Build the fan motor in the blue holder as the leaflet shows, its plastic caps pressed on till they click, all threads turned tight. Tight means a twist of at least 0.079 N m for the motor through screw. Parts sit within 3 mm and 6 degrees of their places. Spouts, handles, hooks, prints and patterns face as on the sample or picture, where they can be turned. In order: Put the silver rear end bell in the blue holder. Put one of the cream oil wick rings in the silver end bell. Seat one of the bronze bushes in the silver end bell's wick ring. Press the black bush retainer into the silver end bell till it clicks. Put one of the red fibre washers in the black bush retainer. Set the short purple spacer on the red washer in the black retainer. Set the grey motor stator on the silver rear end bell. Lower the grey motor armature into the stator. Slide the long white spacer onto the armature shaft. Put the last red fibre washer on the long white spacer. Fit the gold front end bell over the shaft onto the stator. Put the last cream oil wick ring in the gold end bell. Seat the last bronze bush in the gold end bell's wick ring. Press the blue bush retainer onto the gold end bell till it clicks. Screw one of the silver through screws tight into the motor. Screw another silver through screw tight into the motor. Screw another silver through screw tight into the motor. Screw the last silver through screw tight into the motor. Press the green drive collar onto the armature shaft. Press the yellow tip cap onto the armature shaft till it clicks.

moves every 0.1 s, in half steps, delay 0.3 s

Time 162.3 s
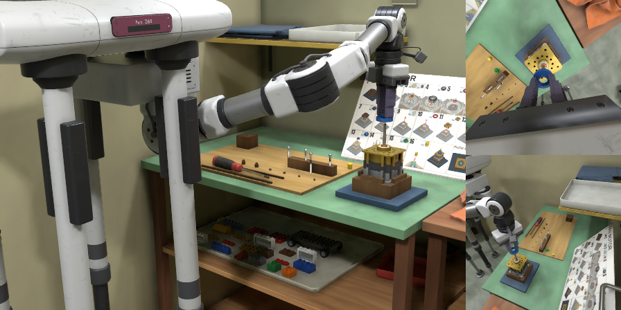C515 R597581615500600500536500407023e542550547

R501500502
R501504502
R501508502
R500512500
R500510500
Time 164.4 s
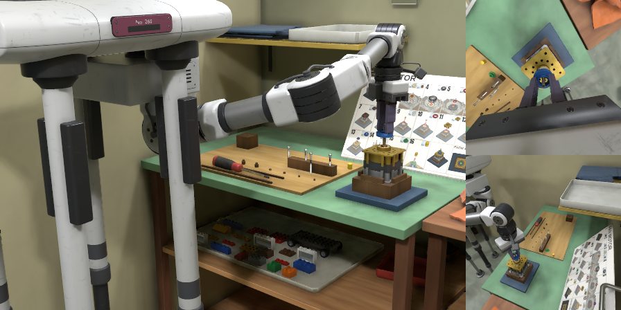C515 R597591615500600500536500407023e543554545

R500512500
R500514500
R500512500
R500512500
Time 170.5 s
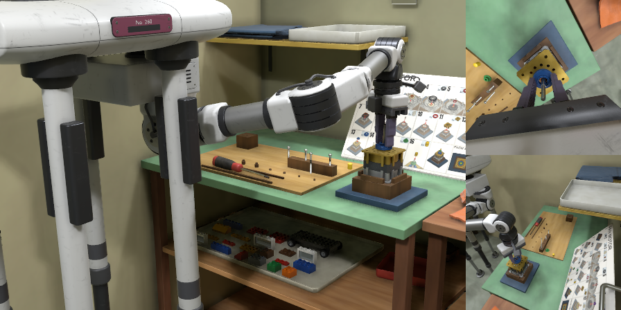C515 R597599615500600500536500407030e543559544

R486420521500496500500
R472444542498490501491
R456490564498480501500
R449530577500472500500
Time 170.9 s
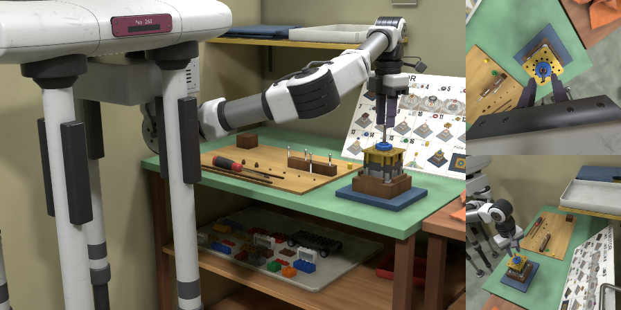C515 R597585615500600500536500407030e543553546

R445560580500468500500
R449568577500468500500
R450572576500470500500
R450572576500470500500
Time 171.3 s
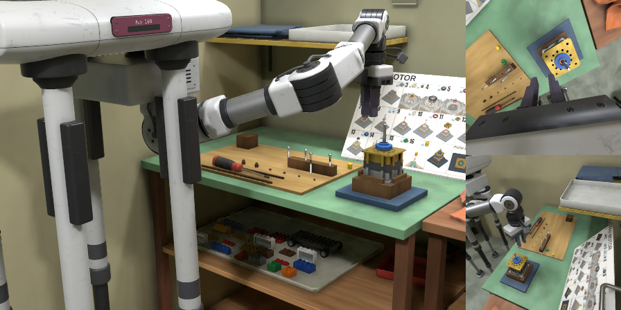C515 R586585630500600500552500415021e545552553

R451570573500470500500
R454566568501470502500
R461558558501474502500
R468550547500480500500
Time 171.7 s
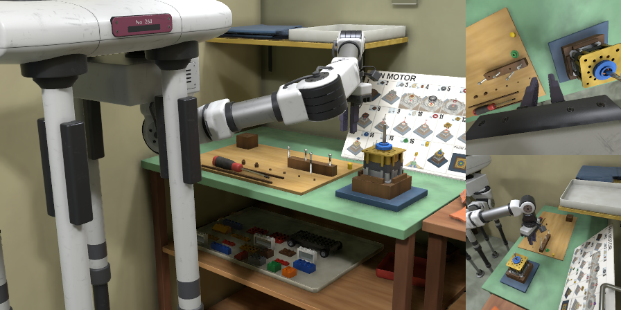C515 R576600645500600499569499428021e550558560

R477540533502486499500
R486532521
R495520509
hold
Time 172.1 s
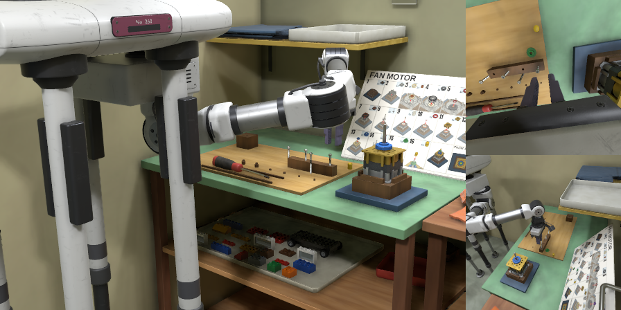C515 R569610655500600499579499439021e553563567

hold
hold
R503510500
R504522502
R504526502
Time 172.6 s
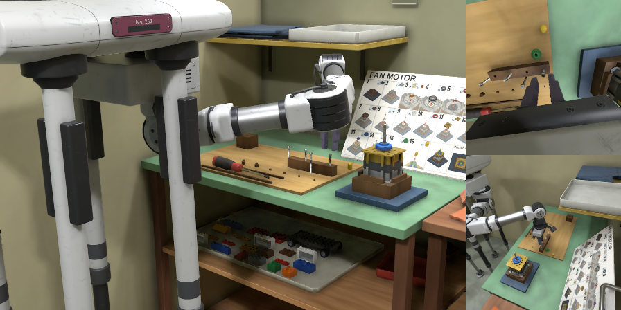C515 R569613656500600500580500439021e553565567

R501518502
R500510500
hold
hold
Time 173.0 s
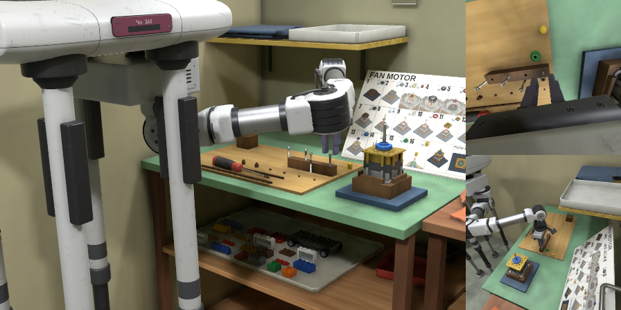C515 R569616656500600500579500439021e553566567

R500500500500500500479
hold
hold
hold
hold
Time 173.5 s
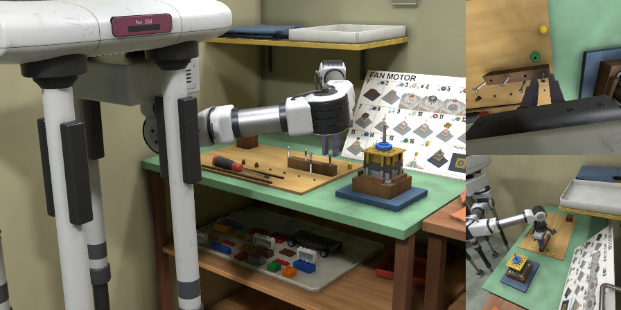C515 R569617656500600500580500439021e553567567

hold
R500496500
R500484500
R500464500
R500440500
R500420497
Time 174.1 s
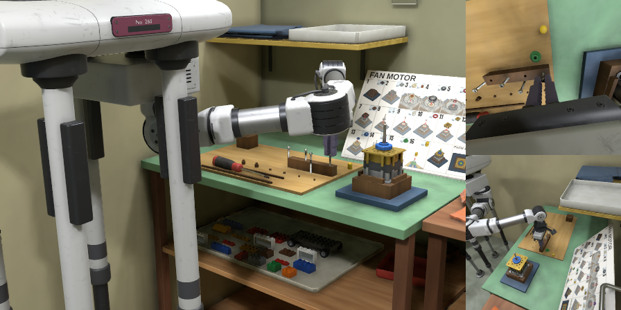C515 R569617656500600500579500439008e553566567

R510408480498502501500
R519408460498506501500
R529414440500510500500
R536422429500510500500
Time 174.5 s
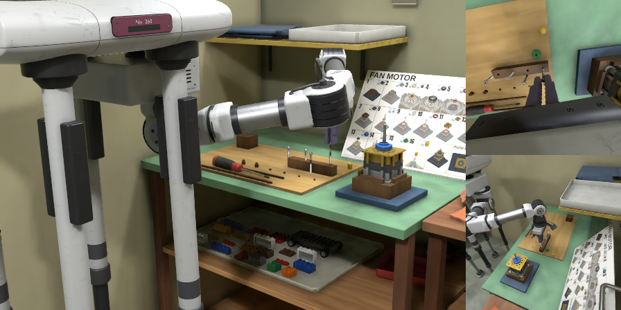C515 R569606656500600500580500439008e553562568

R541426423500510500500
R540428421500510500500
R540428421499510498500
R540430421499510498500
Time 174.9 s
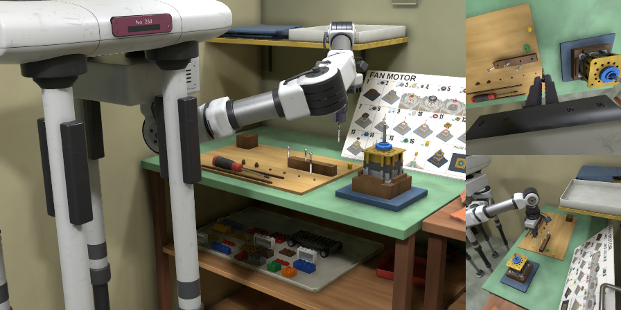C515 R576587644500600500576500435008e548552560

R543438419500510500500
R546448412500510500500
R551472405500510500500
R550494404499510498500e477496457
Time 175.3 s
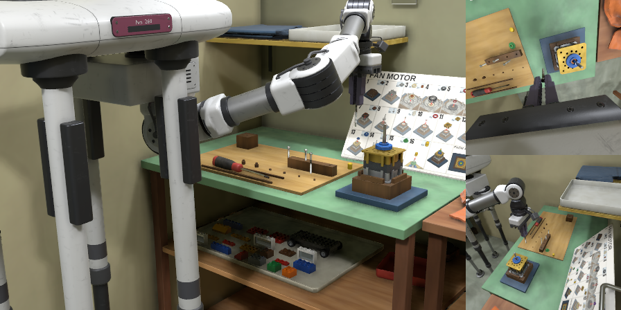C515 R583574630500600500572500430008e545548554

R543528419500510500500
R530552441499510498500
R517568469500510500500e488516469
R507568490500508500500e489506476
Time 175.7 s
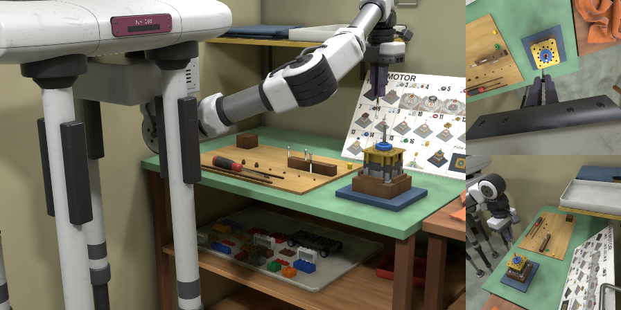C515 R593568612500600500566500425008e541546547

R502554499
R498542501
R500524500
hold
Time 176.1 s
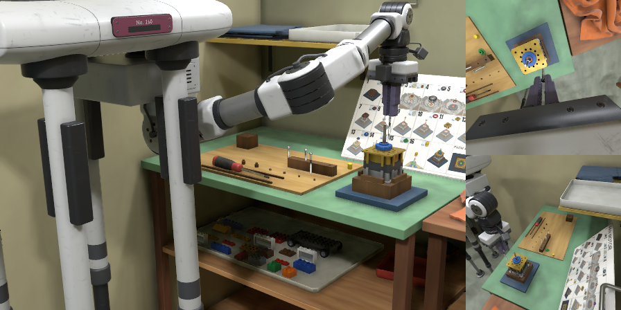C515 R597579604500600500561500421008e538549540

hold
hold
R500502500
R500506500
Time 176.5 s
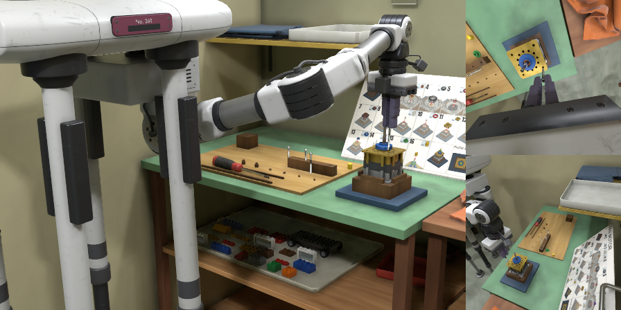C515 R597585604501600500561500421008e538551539

R500510500
R500510500
R500510500
R500512500
R500512500
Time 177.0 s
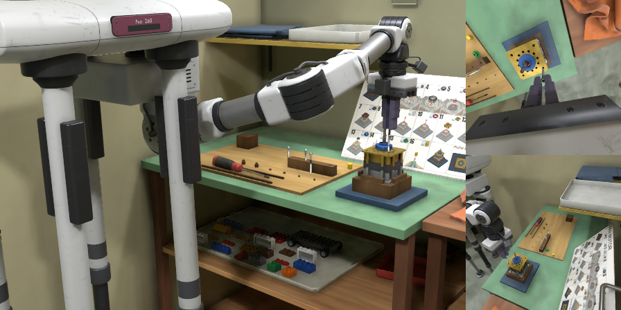C515 R597587604501600500561500421008e538552538

R500512500
R500512500
R500512500
R500512500
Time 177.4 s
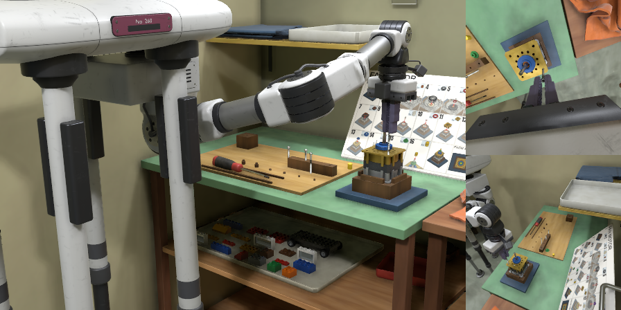C515 R597589604501600500561500421008e538553538

R500512500
R501514502
R501512502
R500512500
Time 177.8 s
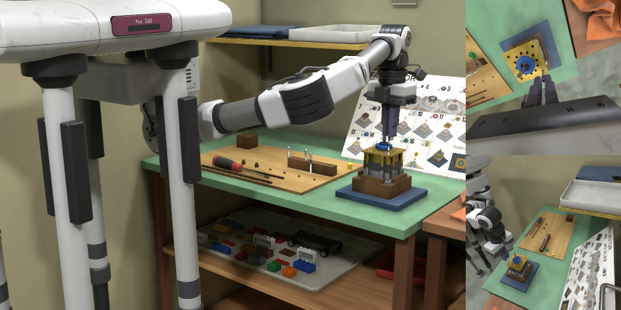C515 R597591604501600500561500421008e538554538

R500512500
R500512500
R500512500500498500500
R500512500500494500500
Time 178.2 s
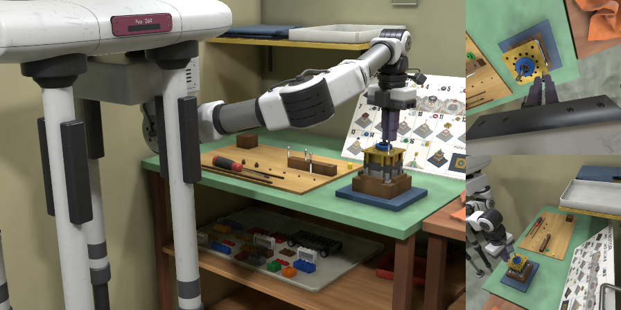C515 R597594604501600500561500421008e539555537

R500512500500492500500
R500512500500492500500
R500514500500490500500
R502514499500490500500
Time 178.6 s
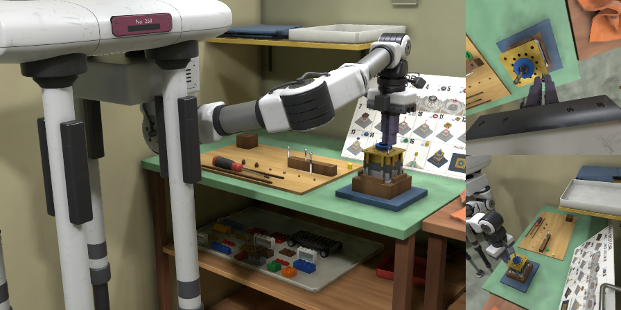C515 R597596604501600500563500422008e539557537

R500512500
R500510500
R500510500
R502512499
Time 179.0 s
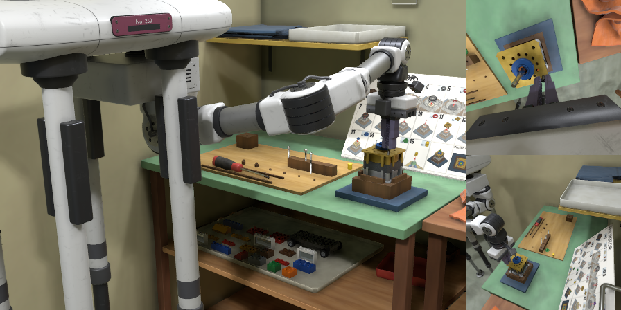C515 R597599604500600500568500427008e539558536

R500512500
R500512500
R500508500
R500500500
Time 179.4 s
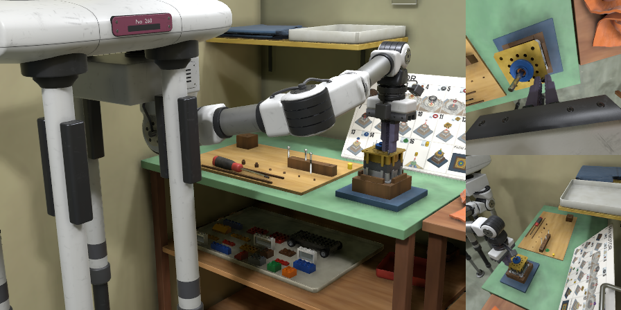C515 R597601604501600500568500427009e539560536

hold
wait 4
R500500500500544500500
R500500500500588500500
R500500500500612500500
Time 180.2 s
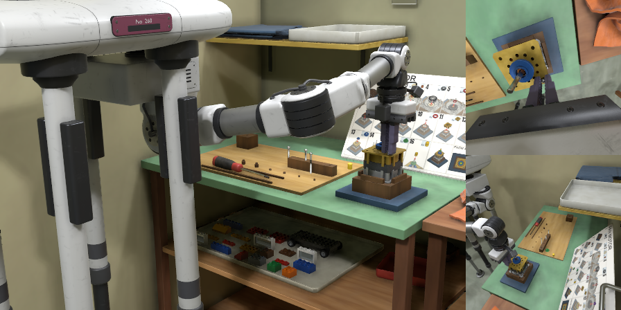C515 R597602604501600500568500427008e539560536

R501500502500614500500
R501500502500614500500
R501500502500614500500
R501500502500614500500
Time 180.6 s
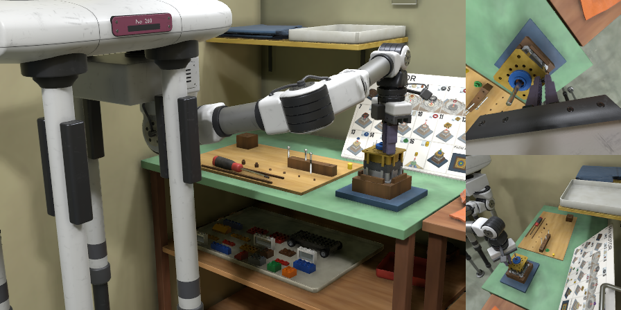C515 R597602604500600500518500402008e538558536

R501500502500616500500
R501500502500616500500
R501500502500616500500
R501500502499614498500
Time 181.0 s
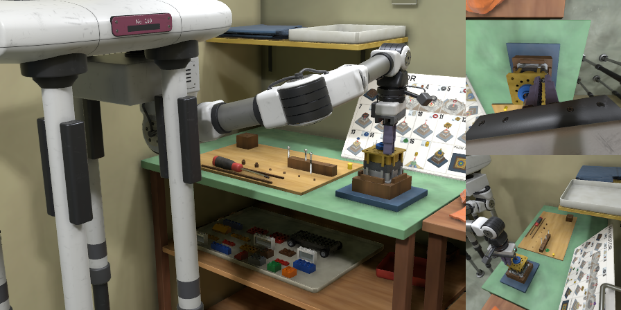C515 R597602604500600500443500418008e537554536

R502500503499614498500
R502500503502614499500
R502500503502614499500e497494500
R502500503500616497500e500500500
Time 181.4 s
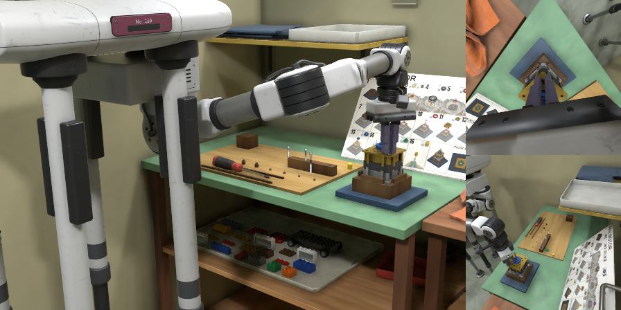C515 R597602604500600500400500493008e536549537

R502500503500616497500
R502500503502614499500e500500500
R502500503502614499500e504504502
R502500503502614499500
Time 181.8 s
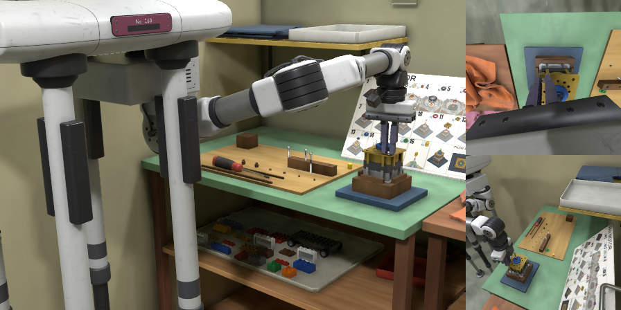C515 R597602604500600500419500558008e535548537

R504500502500616497500e501500502
R504500502499616498500e504506502
R504498502500616500500
R504500502502614499500e503504500
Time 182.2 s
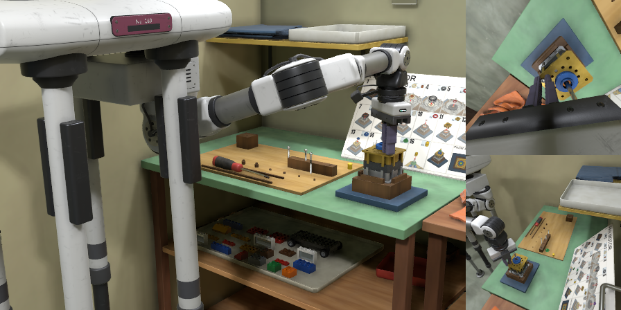C515 R597602604501600501484500599008e535547537

R503500500500614497500
R503498500500614497500e498494501
R503498500499616498500e501502502
R503498500500616500500
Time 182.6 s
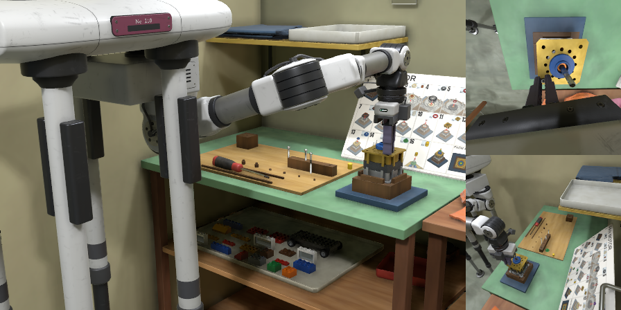C515 R597602604500600500567499575008e535547537

R503498500502616499500e500492503
R503498500500614497500
R503498500499608498510e498490504
R501500502500572500504
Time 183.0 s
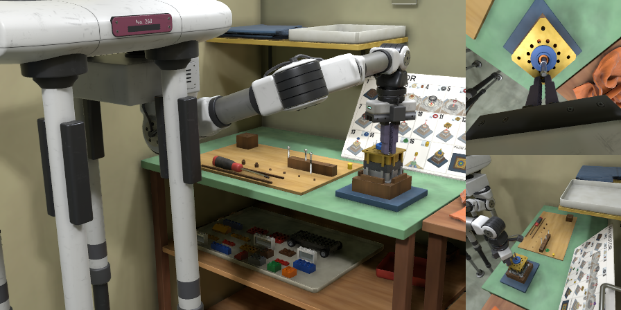C515 R597602604500600500599500515008e535547537

R500500500500524500500
R500500500502460499500
R500500500500414500500
R500500500500390500500
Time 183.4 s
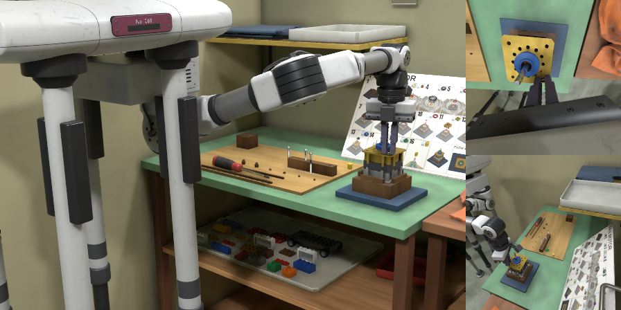C515 R597602604500600500590500456008e535545538

R502500499499384498500
R502502499500384500500
R500502500500384500500
R500500503500384500500
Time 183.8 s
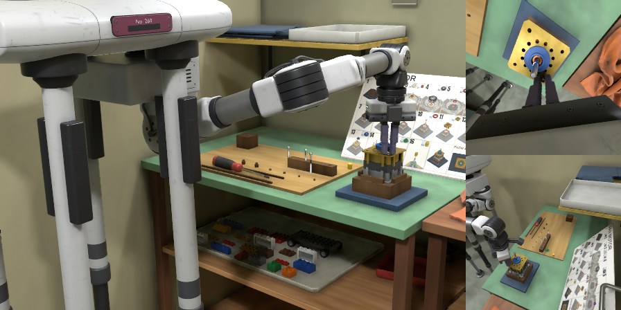C515 R597602604501600500599499511012e536548537

R500500500500384500500
R500500500500384500500
R500500500500384500500
R500500500500384500500
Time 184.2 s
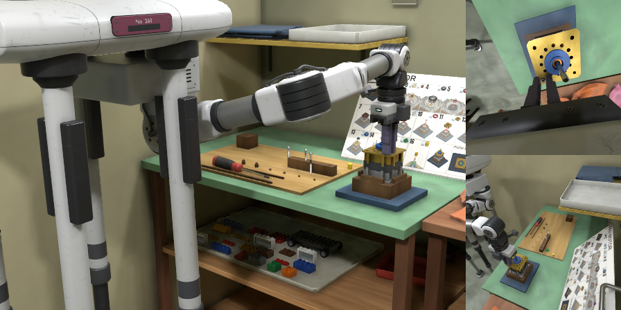C515 R597602604501600500554499584012e537554536

R500500500500386500500
R500500500500386500500
R500500500500384500500
R500500500500384500500e500500500
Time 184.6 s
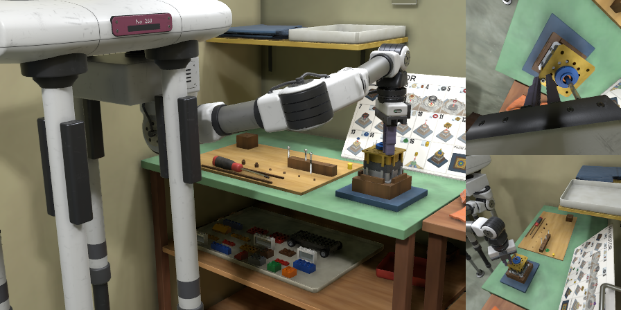C515 R597602604501600501487500599012e538557536

R500500500499384498500
R500500500499384498500
R500500500500384500500
R500500500500386500500e500500500
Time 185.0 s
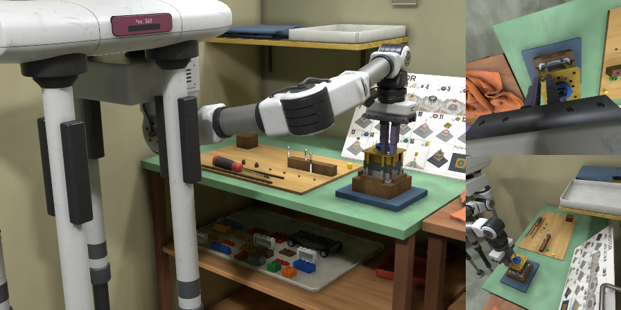C515 R597602604501600501420500561012e539559536

R500500500498386501500e496482501
R500500500498384501500
R500500500500384500500
R500502500500384500500
